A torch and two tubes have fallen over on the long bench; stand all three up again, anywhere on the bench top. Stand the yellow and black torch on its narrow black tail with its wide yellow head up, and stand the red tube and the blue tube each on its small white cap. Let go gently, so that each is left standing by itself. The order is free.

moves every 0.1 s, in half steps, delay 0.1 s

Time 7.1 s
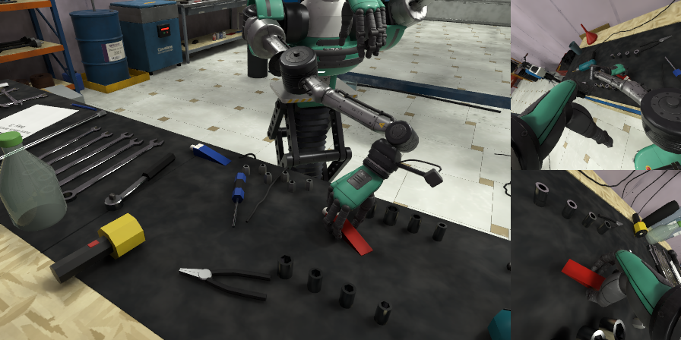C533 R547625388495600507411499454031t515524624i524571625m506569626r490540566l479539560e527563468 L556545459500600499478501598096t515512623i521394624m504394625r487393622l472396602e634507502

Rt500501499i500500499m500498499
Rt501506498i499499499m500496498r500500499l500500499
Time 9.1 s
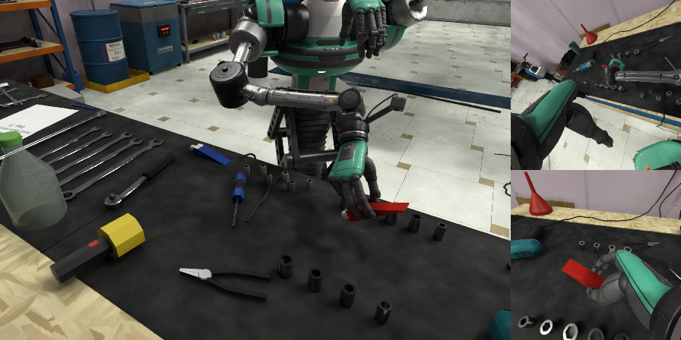C533 R556607382544582463436500423026t515527624i523568625m506567625r490542556l478541551e481573469 L556545459500600499478500598096t515512623i521394624m504394625r487393622l472396602e634507502

R500492494480482472500e454510524
R498492492482482472500e460508522
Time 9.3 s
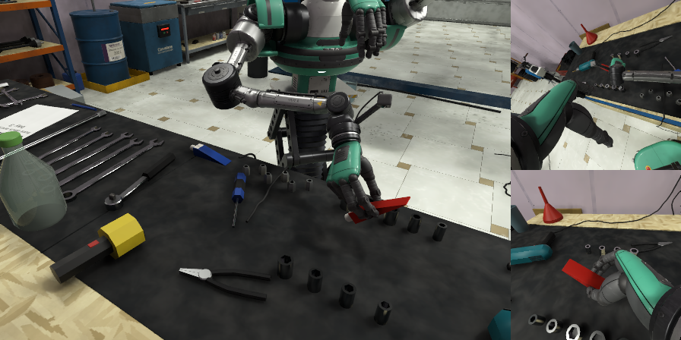C533 R557605381555574461442500419026t515527624i523568625m506567625r490543556l478542551e477575471 L556545459500600499478500598096t515512623i521394624m504394625r487393622l472396602e634507502

R496494492482480470500e462510524
R494496492484480470500
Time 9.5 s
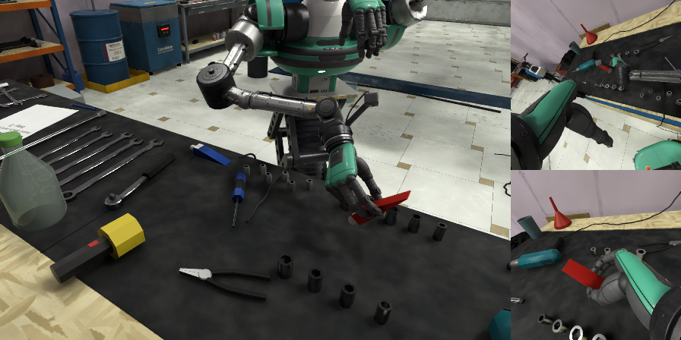C533 R557604380564566460447500415026t515527624i523568625m506567625r490543556l478542551e473575474 L556545459500600499478501598096t515512623i521394624m504394625r487393622l472396602e634507502

R494498492484482470500
R492498490484482468500
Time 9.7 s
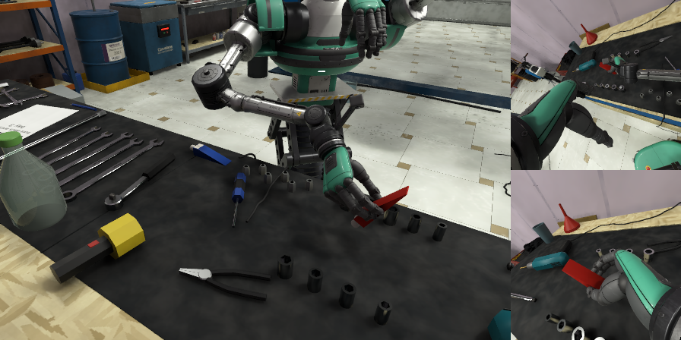C533 R557604379573556461453500412026t515527624i523568625m506567625r490543556l478542551e469577476 L556545459500600499478501598096t515512623i521394624m504394625r487393622l472396602e634507502

R492502488486480468500
R490506486486480468500
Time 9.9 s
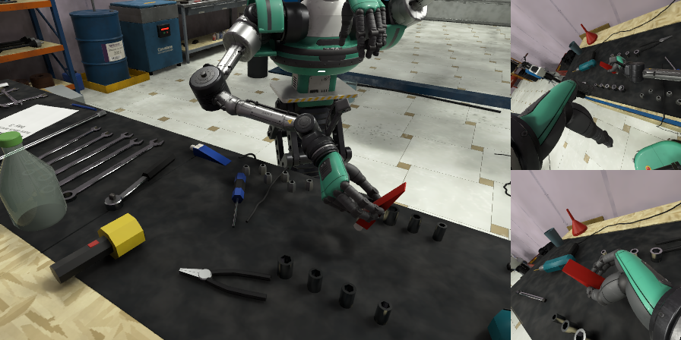C533 R557603379581546463459500409026t515527624i523568625m506567625r490543556l478542551e467579478 L556545459500600499478501598096t515512623i521394624m504394625r487393622l472396602e634507502

R492510486488482466500
R492518486490482466500
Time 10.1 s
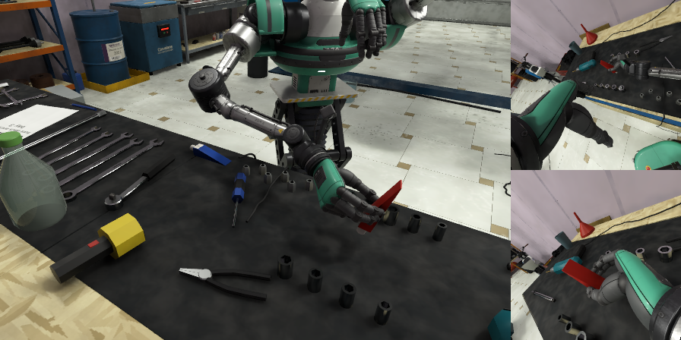C533 R556603377588534467465500406026t515527624i523568625m506568625r490543556l478542551e467581480 L556545459500600499478501598096t515512623i521394624m504394625r487393622l472396602e634507502

R492518484490482468500
R492516486492486476500
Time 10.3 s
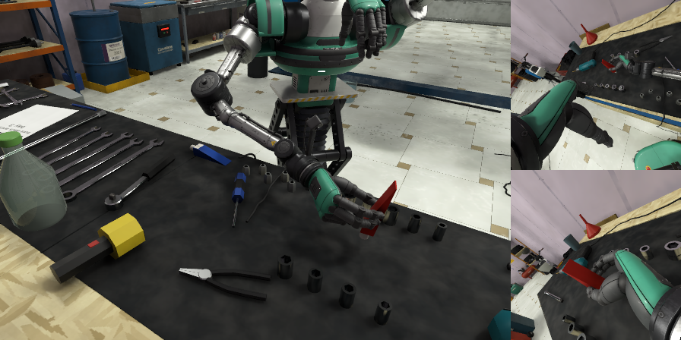C533 R555604376593523472471500404026t515527624i523568625m506568625r490543556l478542551e469584481 L556545459500600499478501598096t515512623i521394624m504394625r487393622l472396602e634507502

R496510490496490482500
hold
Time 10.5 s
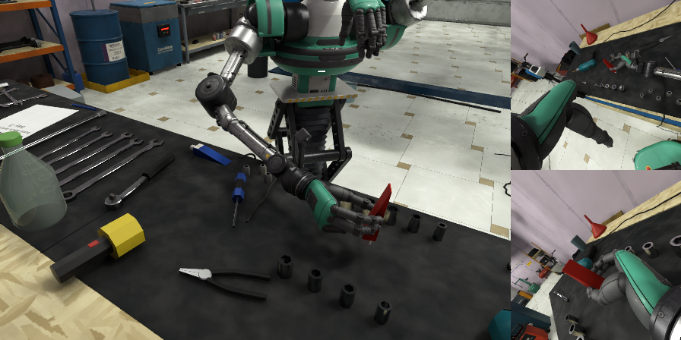C533 R554606374596513477477500403026t515527624i523568625m506567625r490543556l478542551e472586480 L556545459500600499478501598096t515512623i521394624m504394625r487393622l472396602e634507502

R500500500
hold
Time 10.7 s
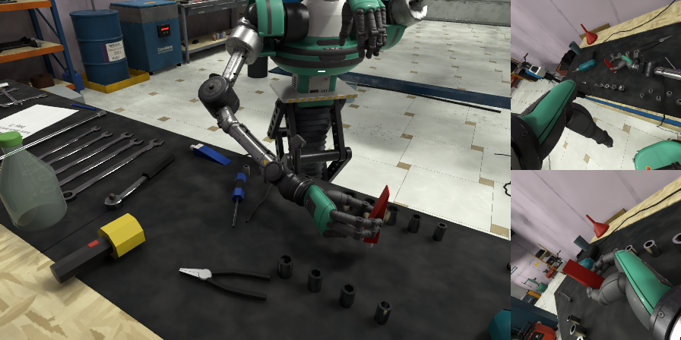C533 R554607374597509479479500402026t515527624i523568625m506567625r490543556l478542551e473586480 L556545459500600499478501598096t515512623i521394624m504394625r487393622l472396602e634507502

hold
hold
hold
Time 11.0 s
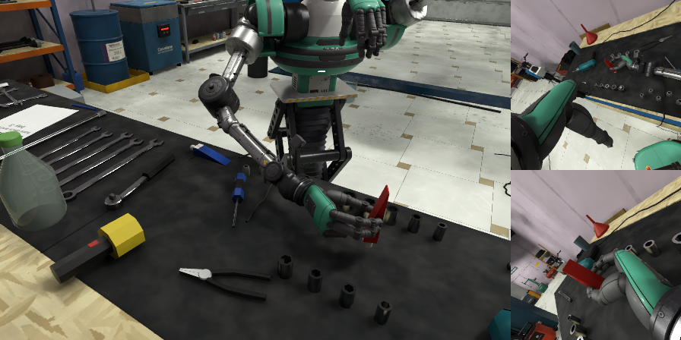C533 R554607374597509479479500402026t515527624i523568625m506567625r490543556l478542551e473586480 L556545459500600499478501598096t515512623i521394624m504394625r487393622l472396602e634507502

R500506500
R500514500
R500520500
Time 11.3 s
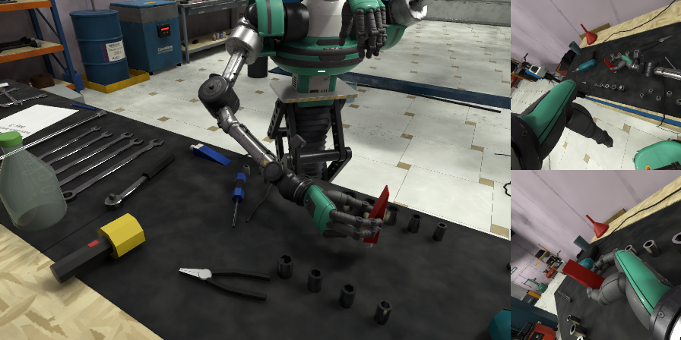C533 R554607374597509479479500402026t515527624i523568625m506567625r490543556l478542551e473586480 L556545459500600499478501598096t515512623i521394624m504394625r487393622l472396602e634507502

R502520500
R502514502500500502500
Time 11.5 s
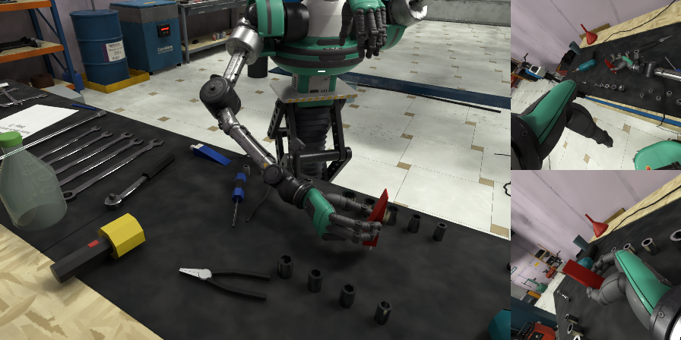C533 R554609374597509479479500402026t515527624i523568625m506567625r490543556l478542551e474587480 L556545459500600499478501598096t515512623i521394624m504394625r487393622l472396602e634507502

R500510500
hold
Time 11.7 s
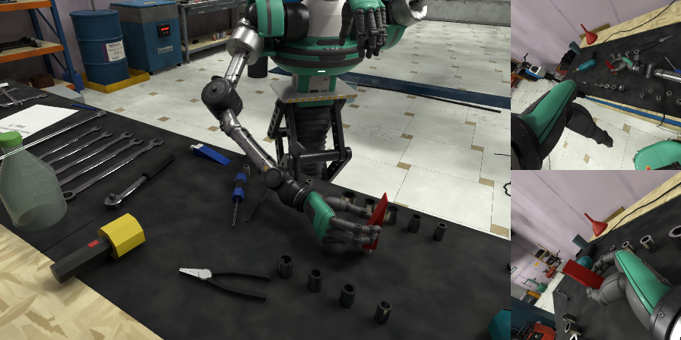C533 R554611374597509479479500402026t515527624i523568625m506567625r490543556l478542551e475587480 L556545459500600499478501598096t515512623i521394624m504394625r487393622l472396602e634507502

hold
hold
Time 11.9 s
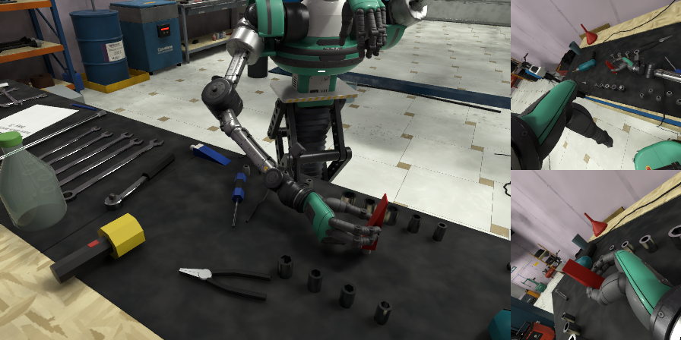C533 R554611374597510479479500402026t515526624i523568625m507567625r490543556l478542551e476587480 L556545459500600499478501598096t515512623i521394624m504394625r487393622l472396602e634507502

hold
R500502500t500505499i500498500m500497499
R500504500t499500500i499500500m500499500
R500502500t500499500i500501500m500501500
R500500500t500498500i500502500m500502500
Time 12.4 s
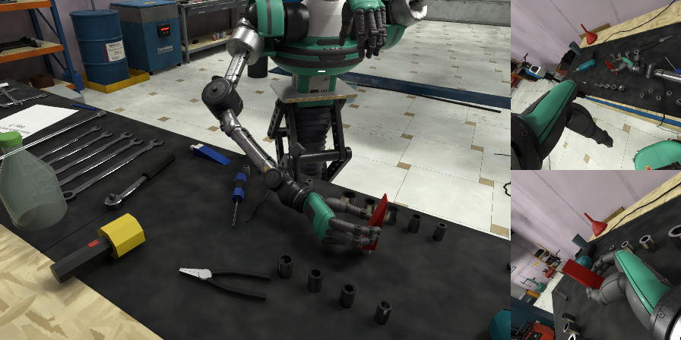C533 R554611374597510479479500402027t516526624i524568625m507568625r490543556l478542551e476587480 L556545459500600499478501598096t515512623i521394624m504394625r487393622l472396602e634507502

Rt500498500i500503500m500503500
R500498500t500498500i500503500m500503500
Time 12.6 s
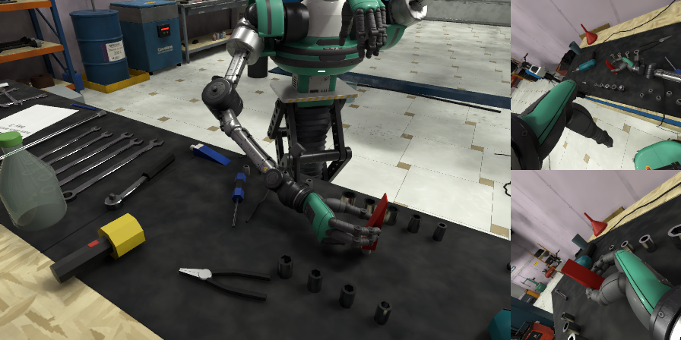C533 R554612374597510479479500402030t516524624i523569625m507569625r490543556l478542551e476587480 L556545459500600499478501598096t515512623i521394624m504394625r487393622l472396602e634507502

Rt500492500i500509500m500509500r500498504l501498502
R498496502t500487500i500514500m500513500l500499503
